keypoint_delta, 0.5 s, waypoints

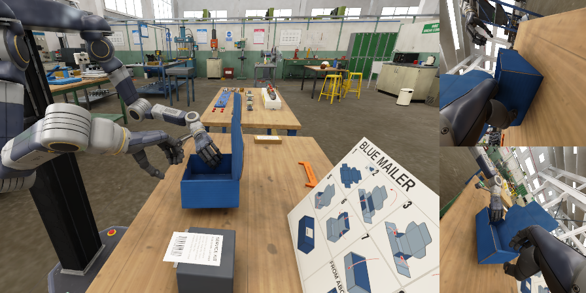R -136 276 487, 43 89 14, 41 -33 85, 35, tips 15 22 124, 21 72 125, 5 72 125, -13 72 122, -27 74 109. L -23 424 762, 60 73 -33, 13 31 94, 3, tips 11 -38 122, 19 -56 125, 3 -56 125, -13 -57 122, -30 -59 110. Base. Camera 1262, 0 41 91, 100 0 0

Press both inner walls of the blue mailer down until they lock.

R504501499501500504497503496t500500500i500500500m500501500r500501500l500500500 L505510492490507499489512507t508471486i501519492m501509496r501504498l503504499 B500500500
